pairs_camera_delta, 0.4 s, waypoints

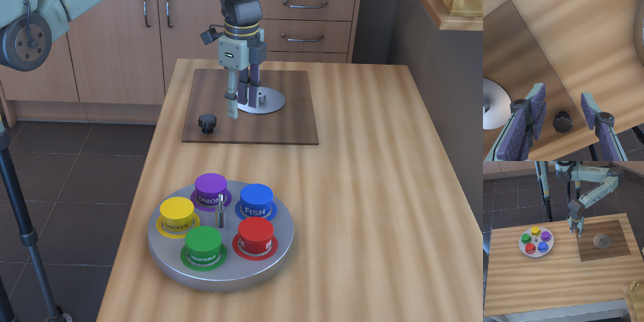R -2 -115 1096, -1 81 59, -52 49 -70, 46. Camera 659, 1 -81 -59

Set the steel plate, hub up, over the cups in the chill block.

position x=+37 y=-78 z=+124 rotation rx=+0.5 ry=-9.0 rz=-6.6
